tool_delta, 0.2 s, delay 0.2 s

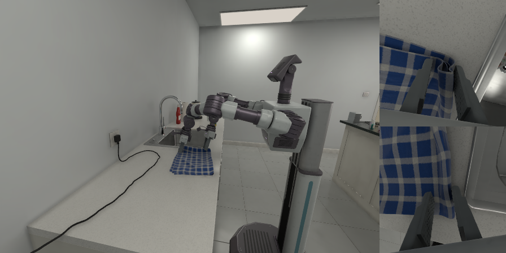R 109 456 1089, -25 95 -17, -15 13 98, 29. L -60 458 1077, -25 95 18, 8 -17 98, 33. Camera 1387, 0 26 97, 100 -1 0

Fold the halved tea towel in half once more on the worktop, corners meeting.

R508497474500500501508 L508509469500500500503
